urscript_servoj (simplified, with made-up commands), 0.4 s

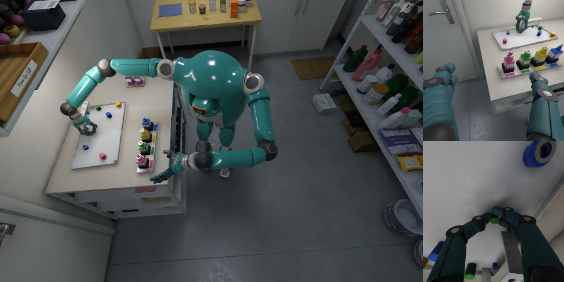R joints 60 94 -71 62 106 -71 24, 392 -687 875, -2 -7 -100, 74 -67 3, 4, tips 0 -11 145, 12 5 146, -12 15 147. L joints 75 42 -44 95 -83 50 -120, 528 -72 1063, 15 -87 -47, -99 -13 -7, 126, tips 0 75 146, 12 -74 147, -12 -74 147. Torso joints 467. Base. Camera 793 305 1874, -48 -21 -85, -32 95 -5
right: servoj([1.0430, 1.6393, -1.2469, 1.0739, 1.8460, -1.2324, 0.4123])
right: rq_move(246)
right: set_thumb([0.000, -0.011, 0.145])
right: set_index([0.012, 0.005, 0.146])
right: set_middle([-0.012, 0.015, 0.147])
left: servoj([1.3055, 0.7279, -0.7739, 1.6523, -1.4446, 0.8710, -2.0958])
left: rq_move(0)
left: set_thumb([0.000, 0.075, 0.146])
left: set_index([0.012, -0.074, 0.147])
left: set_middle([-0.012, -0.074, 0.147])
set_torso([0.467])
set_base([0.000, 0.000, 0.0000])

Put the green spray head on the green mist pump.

right: servoj([1.0380, 1.6345, -1.2468, 1.0704, 1.8489, -1.2278, 0.4093])
right: rq_move(255)
right: set_thumb([0.000, -0.009, 0.144])
right: set_middle([-0.012, 0.010, 0.146])
set_base([0.000, 0.000, 0.0001])
